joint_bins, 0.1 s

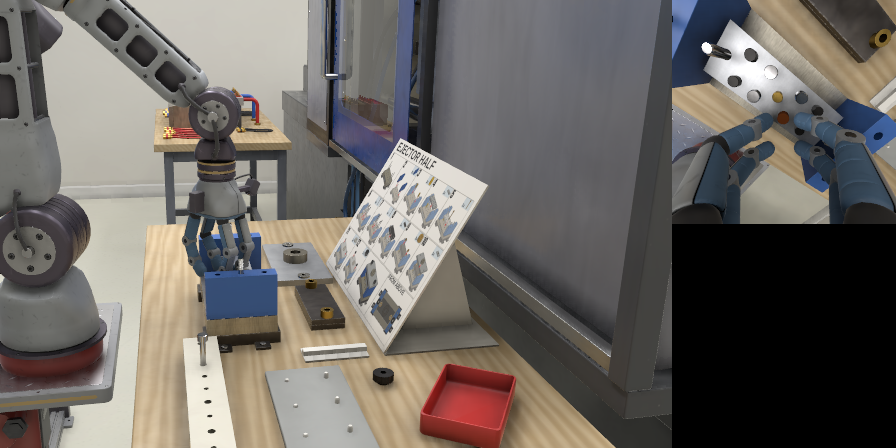R joints 9 -9 142 0 48 41, 580 -42 953, 0 0 -100, 65 -76 0, 22, tips 19 -19 147, 18 19 147, -18 19 147, -18 -19 146. Torso joints 322. Base. Camera 504 -1166 1353, 23 93 -28, 97 -23 2

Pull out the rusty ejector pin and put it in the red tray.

128 128 128 128 128 128 45 128 128 128 128 128 128 128 128 128 128 128 128 128 128 128 128
